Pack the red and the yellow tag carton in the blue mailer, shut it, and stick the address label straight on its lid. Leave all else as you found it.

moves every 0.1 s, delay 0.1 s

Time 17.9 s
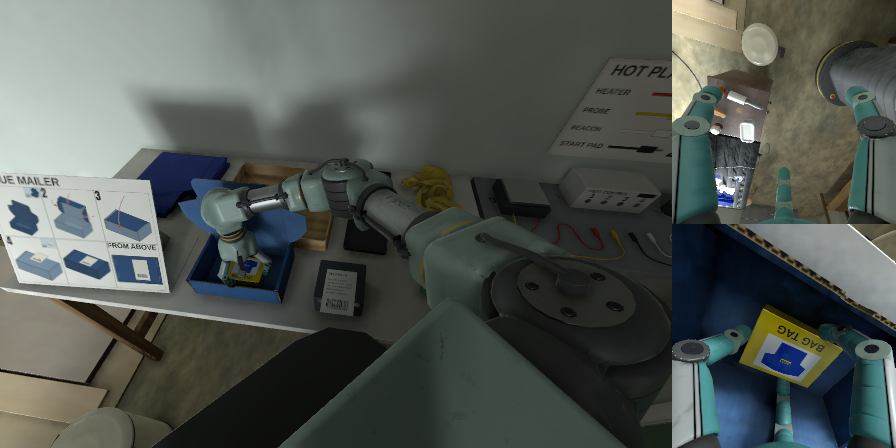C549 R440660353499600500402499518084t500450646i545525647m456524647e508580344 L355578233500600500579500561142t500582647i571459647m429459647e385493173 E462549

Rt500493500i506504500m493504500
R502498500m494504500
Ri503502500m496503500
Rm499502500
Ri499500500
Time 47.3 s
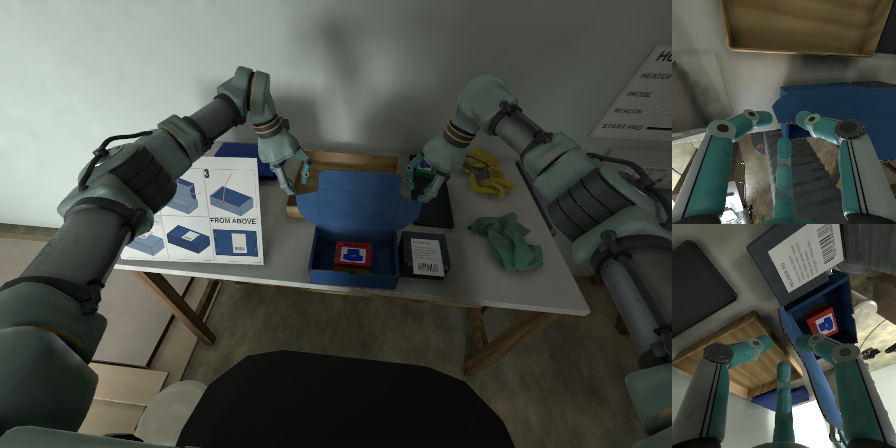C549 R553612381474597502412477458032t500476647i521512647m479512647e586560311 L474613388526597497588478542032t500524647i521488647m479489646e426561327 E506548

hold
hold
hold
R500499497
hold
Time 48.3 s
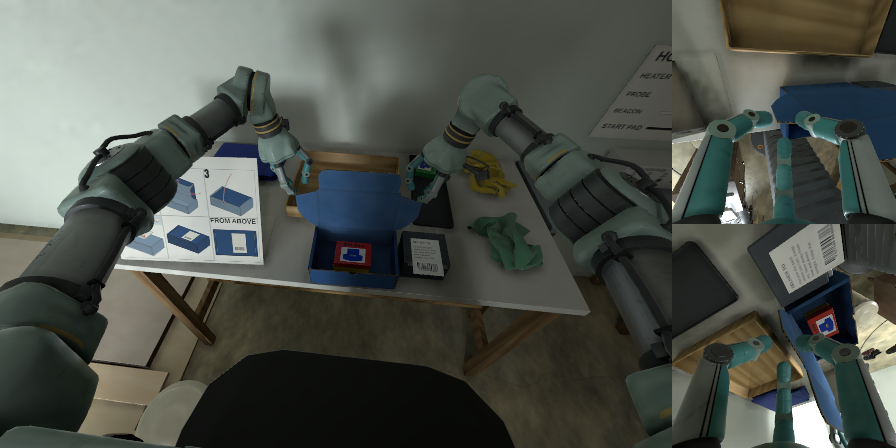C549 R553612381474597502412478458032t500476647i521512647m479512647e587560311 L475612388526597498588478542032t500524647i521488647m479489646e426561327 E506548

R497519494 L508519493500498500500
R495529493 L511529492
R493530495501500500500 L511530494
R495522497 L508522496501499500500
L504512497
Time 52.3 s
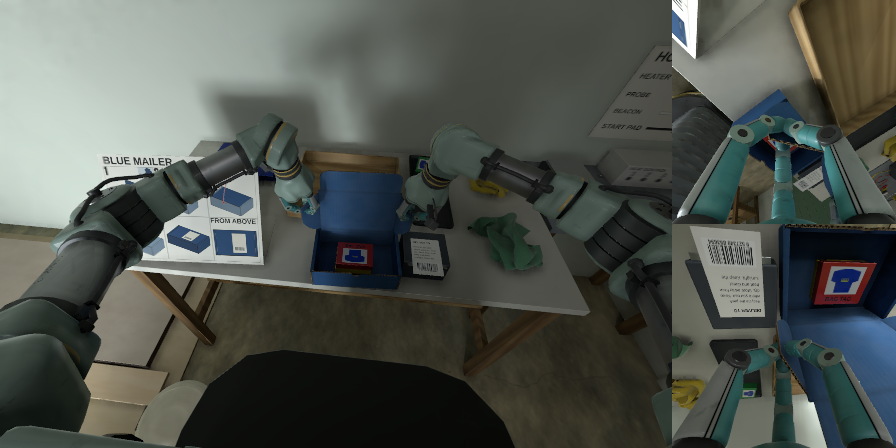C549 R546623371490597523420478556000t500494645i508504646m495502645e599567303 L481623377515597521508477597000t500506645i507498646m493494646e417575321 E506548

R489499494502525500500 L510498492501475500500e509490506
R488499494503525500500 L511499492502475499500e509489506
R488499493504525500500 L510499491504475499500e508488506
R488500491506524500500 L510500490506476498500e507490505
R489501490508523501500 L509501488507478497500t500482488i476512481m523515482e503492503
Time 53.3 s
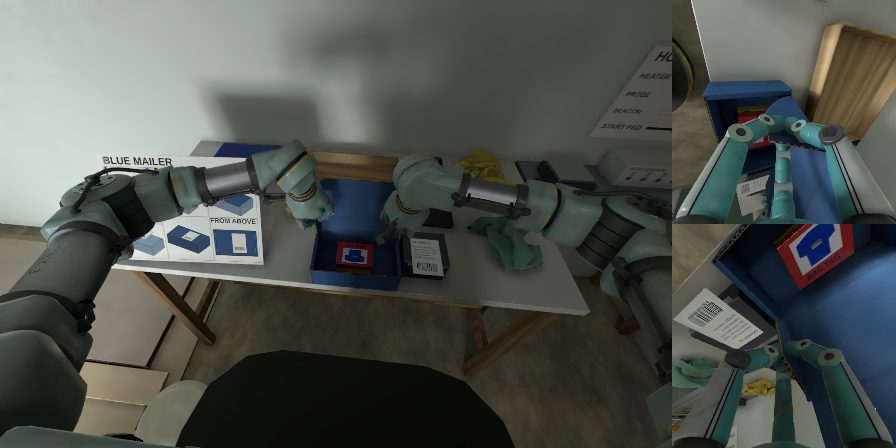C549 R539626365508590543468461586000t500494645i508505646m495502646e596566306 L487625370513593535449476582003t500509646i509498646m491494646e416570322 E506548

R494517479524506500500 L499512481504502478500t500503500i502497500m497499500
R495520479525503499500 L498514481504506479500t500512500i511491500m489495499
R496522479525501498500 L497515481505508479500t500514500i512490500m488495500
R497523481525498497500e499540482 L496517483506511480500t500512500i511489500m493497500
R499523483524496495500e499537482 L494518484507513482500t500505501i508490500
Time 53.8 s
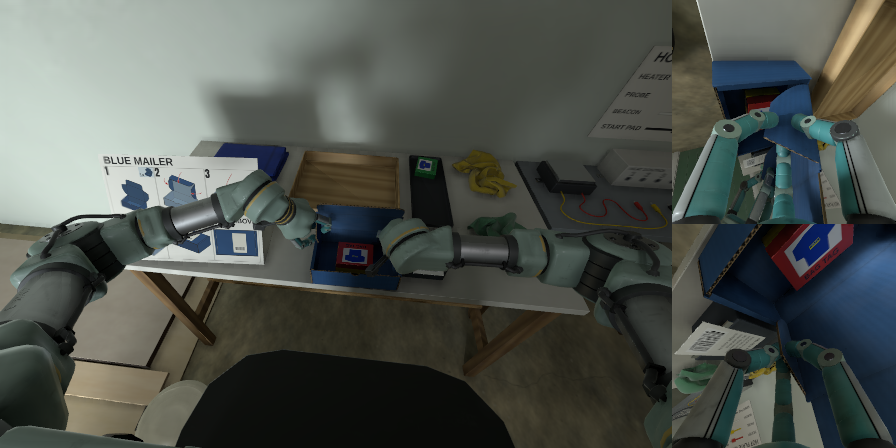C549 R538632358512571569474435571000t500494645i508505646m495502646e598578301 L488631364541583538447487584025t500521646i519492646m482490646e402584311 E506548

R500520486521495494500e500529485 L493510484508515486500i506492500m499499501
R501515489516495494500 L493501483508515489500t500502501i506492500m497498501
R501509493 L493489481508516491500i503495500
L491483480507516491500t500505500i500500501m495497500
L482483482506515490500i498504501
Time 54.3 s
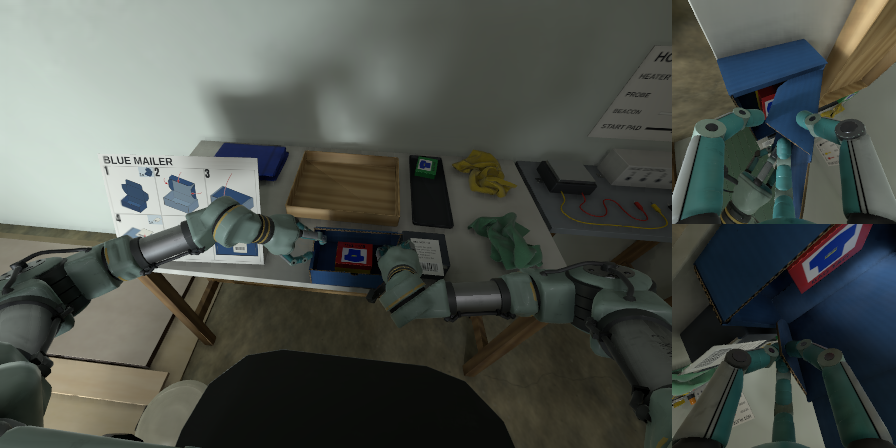C549 R538637354512552584467422553000t500494645i508505646m495502646e598589295 L486633357562570535463487592039t500525647i527481646m479488647e391590299 E506548

L471487488503513489500t500505500i500503501m495497500
R500500499500499499500 L460492497501510488500t500504500
L457495504500508487500i501500500
R500500499 L467497506500505490500
hold
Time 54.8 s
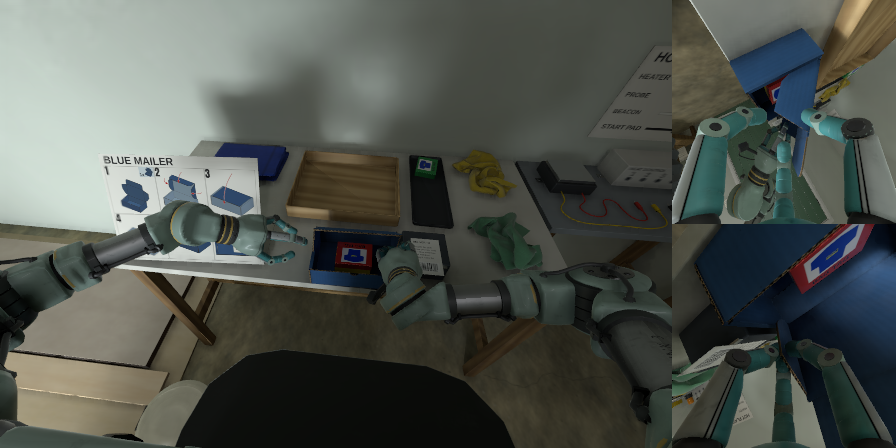C549 R538638354512552585466422552000t500494645i508505646m495502646e598590295 L474629354577559526476488596046t500531647i527484647m473485647e380585290 E506548

L494497501
hold
hold
hold
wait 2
L502499499
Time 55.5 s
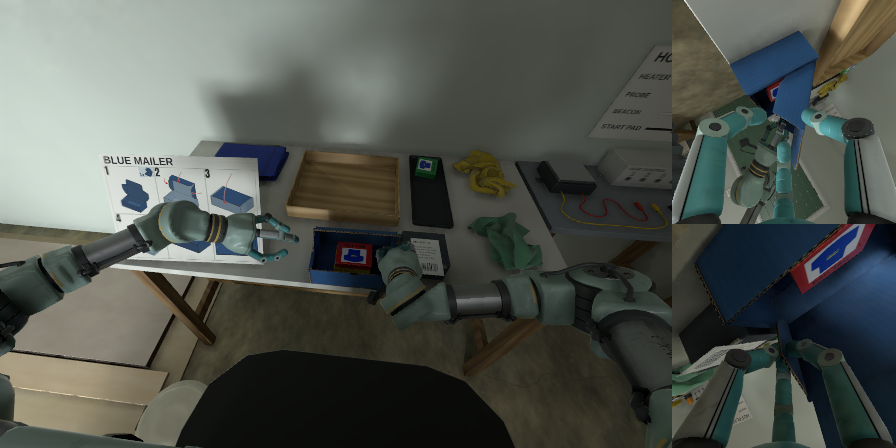C549 R538638354512552585466422552000t500494645i508505646m495502646e598590295 L471628355579556525477489597047t500532647i527484647m473484647e378585287 E506548

hold
hold
L502498499
hold
hold
hold
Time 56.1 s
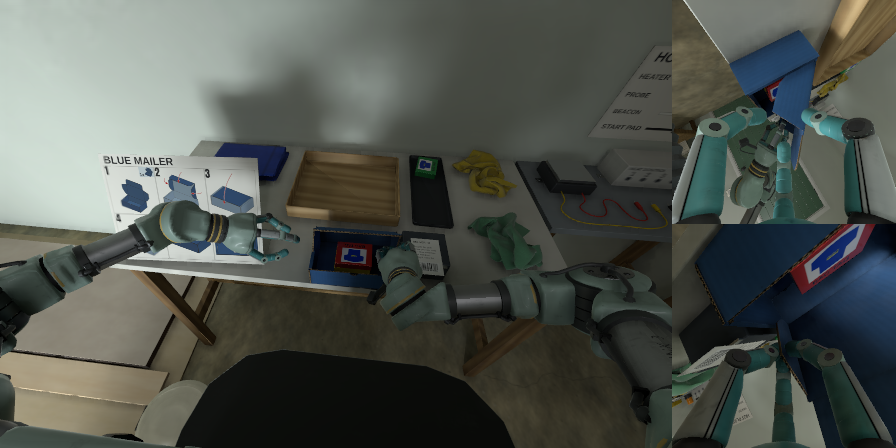C549 R538638354512552585466422552000t500494645i508505646m495502646e598590295 L471628355579556525477489597047t500532647i527484647m473484647e378585288 E506548

R501503499503499499500t500525481i467481469m532482469 L501500501497500501500t500508500i507496500m493496500
R501505497505499498500t500526481i466480469m533482468 L501501504494499503500t500516500i514492500m486492500
R502508496507498497500 L501503508491499505500t500523500i520488500m479488500
R502508496508498496500i466480468 L501504510489498507500t500522500i520488500m480488500
L502504511488498508500
R501504498 L502504511487498508500m493496499
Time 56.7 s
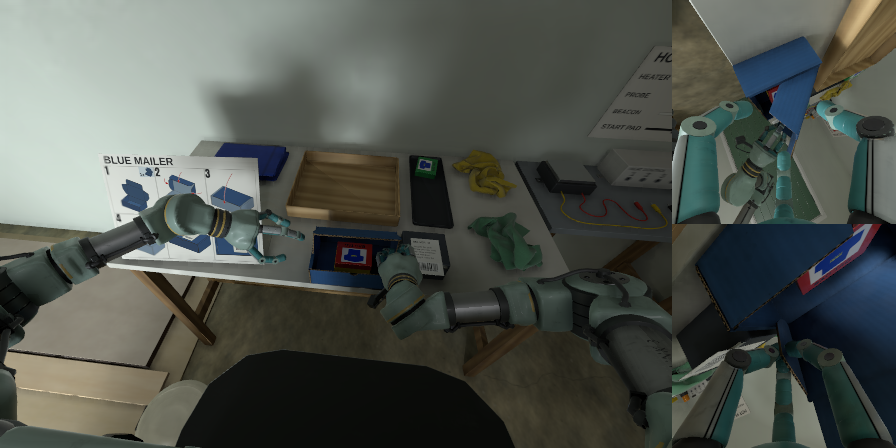C549 R538639353511546588463420547000t500494645i508505646m495502645e598592294 L471629357576561521476496597089t500554647i545474647m455474647e381584291 E506548

L502504511487498508500
L502505512487498508500
L501505512487498508500
L502505512487498508500
L502504511487498508500
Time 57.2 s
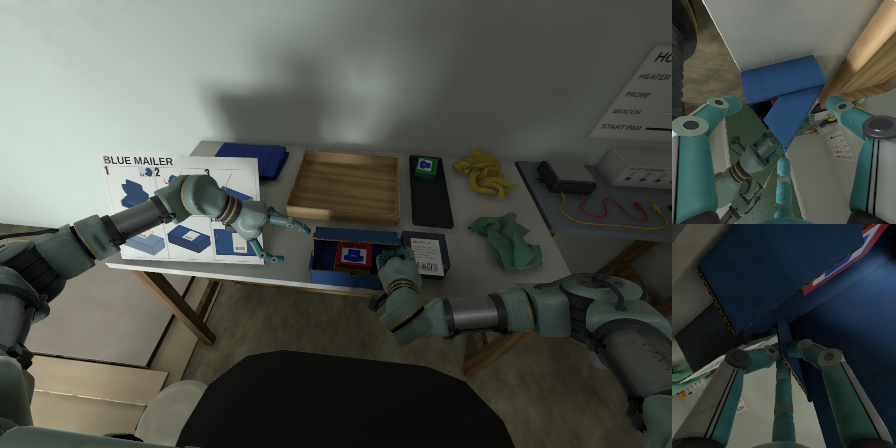C549 R538640353511543589462419544000t500494645i508505646m495502645e598593293 L471632362569572511474510596105t500560647i552470647m448470646e387581300 E506548

L504505511488498508500
L507505512488498508500
L512506512488498507500
L522506512490498506500
L531506510492499505500
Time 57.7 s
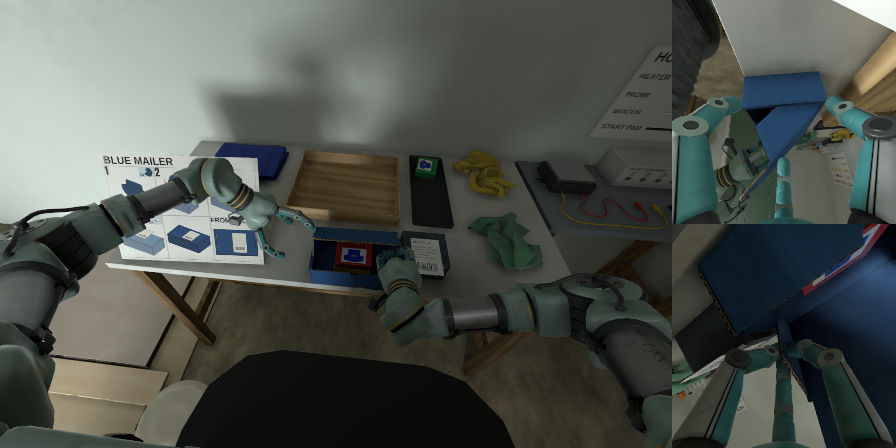C549 R538640353511543589462419544000t500494645i508505646m495502645e598593293 L473635367561579500469524592105t500560647i552470647m448470646e396578309 E506548

L538505507
L539504505
L533506502
L525509500
L516512499
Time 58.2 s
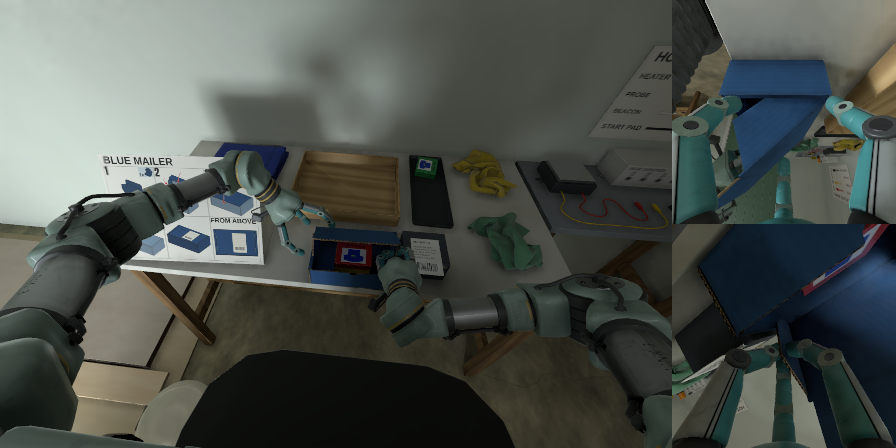C549 R538640353511543589462419544000t500494645i508505646m495502645e597593293 L486638370557582494467529590105t500560647i552470647m448470646e409579317 E506548

L510513498
L506513498
Rt500520486i473484478m526485477 L503512498
Rt500507496i490494494m510494494 L502509498
Rt500499500i501500500m499500500 L502508498i501502500
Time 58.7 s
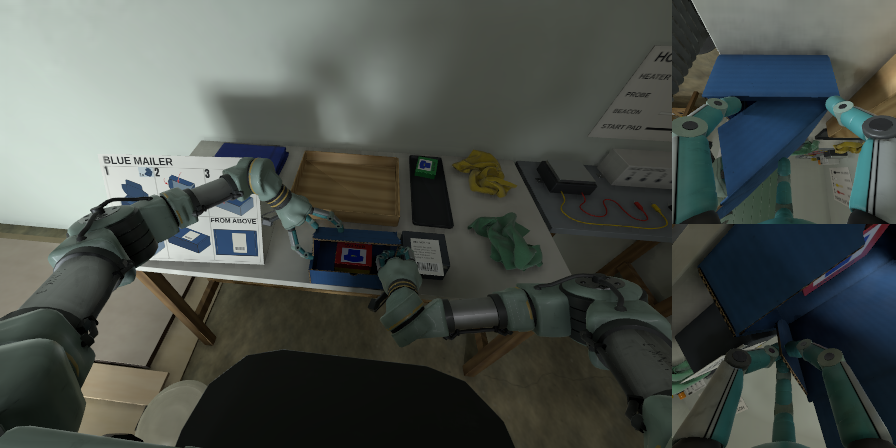C549 R538640353511543589462419544000t500494645i508505646m495502646e597593293 L490642370557582495467529590105t500560647i551468646m447470646e414581318 E506548

Rt500498500i502501500m498501500
Rt500497500i502501500m498502500 Li503503501
Rt500497499i503502499m497502499 Li503504501m502501501
Rt500488500i509505500m490507500 Li504505501
Rt500486500m488508500 Lm503501501
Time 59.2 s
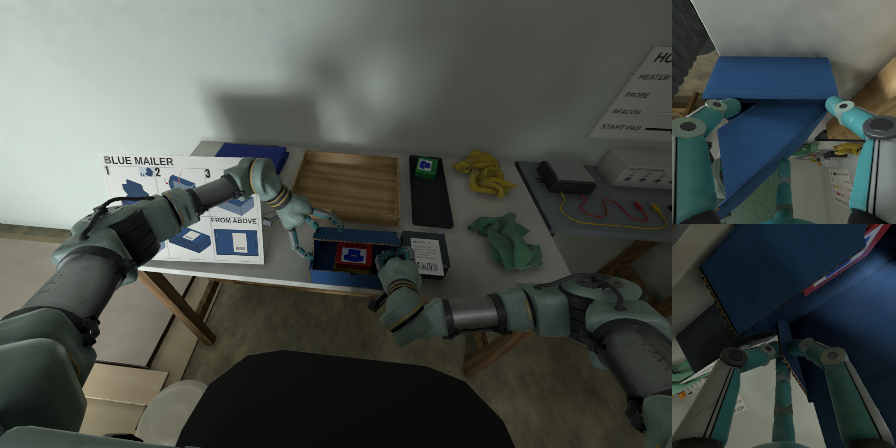C549 R538641353512543589461419544005t500490645i511507646m492504646e597594293 L490642370557582494467529590105t500560647i551467646m446469646e414581319 E506548

Rt500486501i505503501m488509501 Li504506501
Rt500491501m495504501
R500498497m500500501 Li505507501
R500493488t500501501 Lm504501500
R499488476t500503500i496498500m503498500e505506492
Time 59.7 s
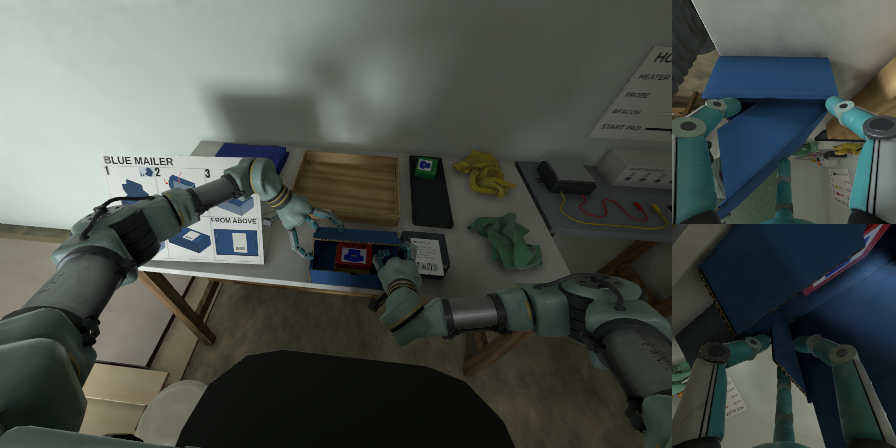C549 R538640353511543589461419544031t500473646i518511647m480512647e597594293 L490642370557582494467529590105t500560647i551468646m446470647e415581319 E506548

R498483465498498499500t500505500i495497500m505497500e508507489 Li505507501
R497478458496496497500t500505500e508506489 Li505508501
R493469457491493494500t500505500i495497500m505497500e506503493 Lt500501499m504500500
R489459459487491491500t500505500i495497500m505497500 Li506508501
R483448470485489489500t500505500i495497500m505497500e491496510
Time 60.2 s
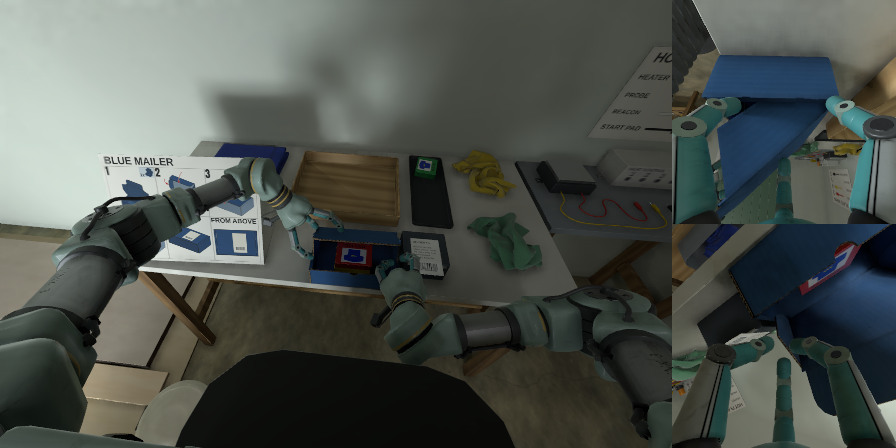C549 R537634341509547588458422546019t500479647i513508647m485508647e600596289 L490643370557582494466530589105t500561647i552469646m447470647e415581319 E506548

R479442481484488489500t500505500i495497500m505497500e480497516
R473442494484488489500t500505500i495497500m505497500e468491527 Lt500499501i505508502
R468445502484487489500t500505500i495497500m505497500e464468541
R461456511483487489500t500505500m505497500e461442552
R455469519483487488500t500505500i497498499m505498499e460426554 Li506508501m503499501
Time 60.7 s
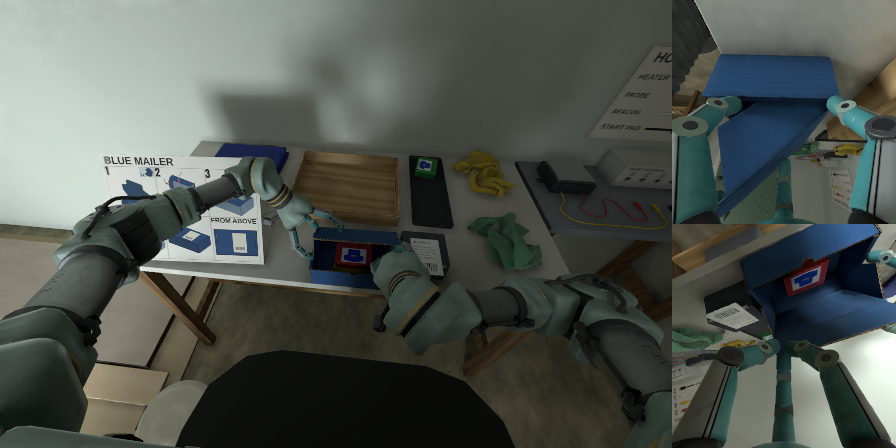C549 R528614333504564577440440553004t500487647i507504647m492504647e592594296 L490642370557582493467530589105t500561646i552469647m448470646e415581319 E506548

R450485527482488488500t500505500e456438543
R445497533482488488500t500506500 Lt500499500i506508500
R445504534483488490500t500502499i496498498m504498498 Lm503499500
R449507533485489491500t500504497i492496496m508496496 Lt500498500
R463506524489491494500t500504497
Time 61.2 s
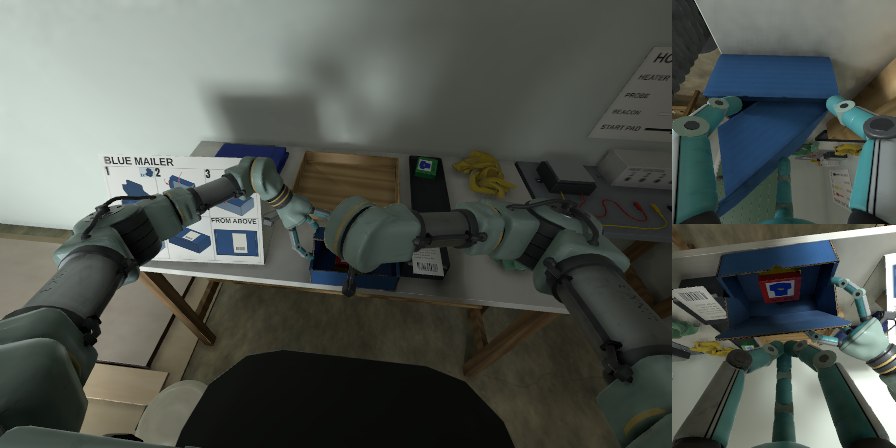C549 R509608343505579561423464553000t500492648i507504648m493504648e575573313 L491642370557582493467531589105t500561647i552469647m448470647e415581319 E506548

R479504514 Li507509500m503499500
hold
Lm503499500
Ri493497496m507496496
hold
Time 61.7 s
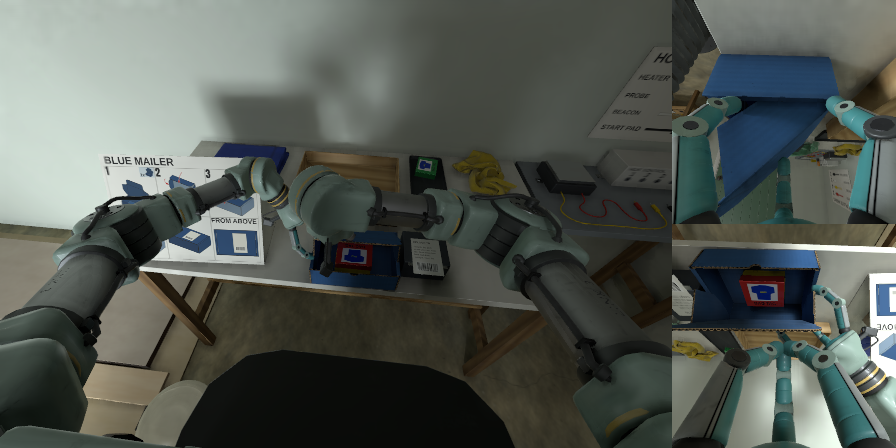C549 R499610349505585553417474550000t500491647i506503648m494503648e565574314 L491642370557582493466530589105t500561647i552469647m448470647e415581319 E506548

Ri494497496m506496496
hold
R501499500 Li507509499
R502499500
Lm502498500
hold
Li503507501
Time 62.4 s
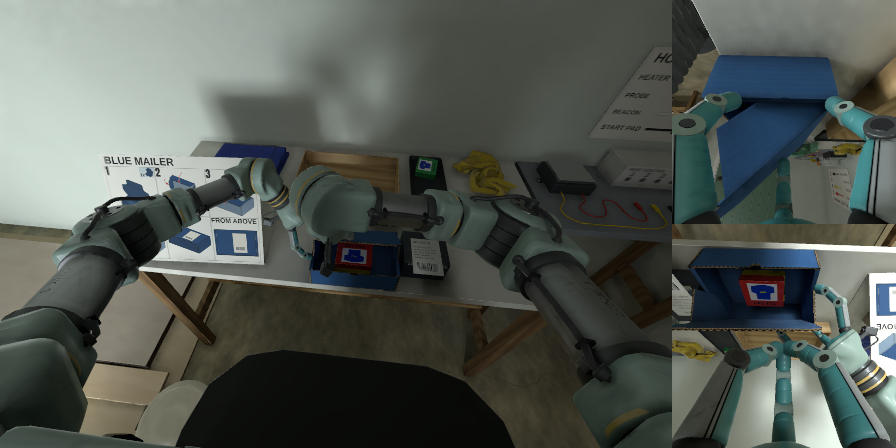C549 R499610350505585553417473550000t500491647i506503647m494503647e565574314 L491643370557582494466530589106t500559647i556473646m447469646e415581318 E506548

Ri495497497 Lt500500501i502506501m503500501
Rm505497497
R501500500 Lt500501500i501505501
R501505500500501500500 Lt500501500
R501509499500502500500 L503507497i500504501
R501511497 Lt500501500i500504501m504500500
R500511493 L504507497i499503501
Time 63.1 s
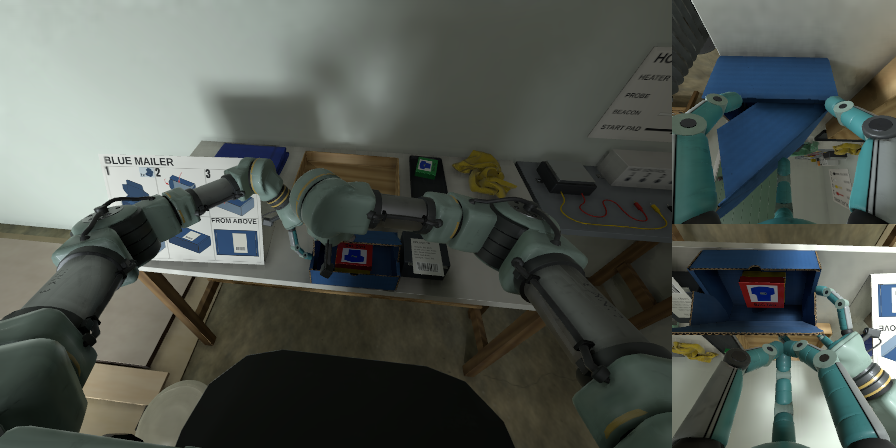C549 R499612350505585553418473551000t500491647i506503647m494503647e565575314 L490643370557582494467530590106t500560647i555473646m447469647e415581318 E506548

R500514488503500500500e499515495
R500518482506500499500e498521493 Lt500502500i498503502
R500524480510500499500 L504507496501500499500i498502502m504501500
R499527481512500499500 Li497502502m500501500
R500530484513500499500 L505506497i497501502m498501500
